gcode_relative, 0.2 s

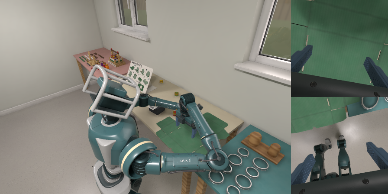R 381 -169 1136, 0 0 -100, 0 -100 0, 110. L 602 4 903, 25 0 -97, -2 -100 0, 110. Base. Camera -149 -639 1829, 43 71 -55, 82 -56 -8

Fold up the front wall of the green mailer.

T1 G91 G1 X-3.1 Y1.1 Z-10.6 A1.5 B0.9 C-2.7 S110.0
T2 G91 G1 X0.0 Y0.1 Z-6.9
